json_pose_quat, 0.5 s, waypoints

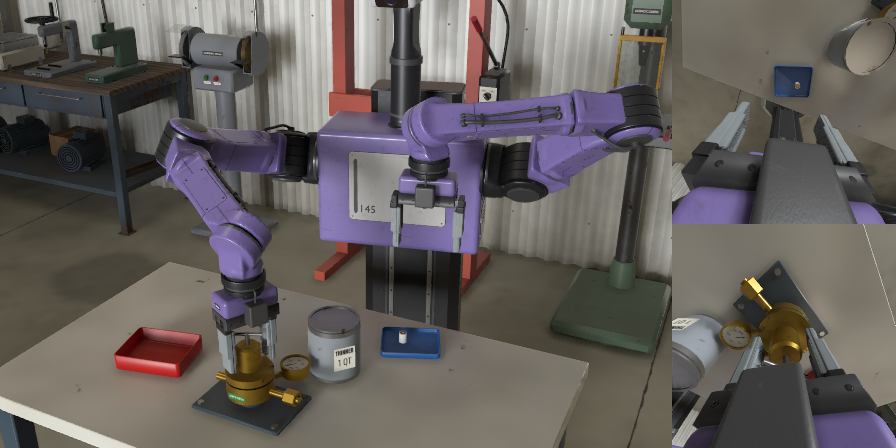R 581 -155 903, 0 0 -100, 75 -66 0, 61. L 346 94 1030, 0 0 -100, 0 -100 0, 94. Base. Camera 1606 274 1607, -89 -24 -39, -26 97 -2
{"right": {"position": [0.581, -0.155, 0.903], "rotation": [0.000, -0.910, -0.415, -0.001], "gripper": 0.061}, "left": {"position": [0.346, 0.094, 1.030], "rotation": [0.000, 1.000, 0.000, 0.000], "gripper": 0.094}, "base": [0.000, 0.000, 0.000]}

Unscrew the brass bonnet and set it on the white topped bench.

{"right": {"rotation": [-0.001, -0.977, 0.212, 0.000]}}
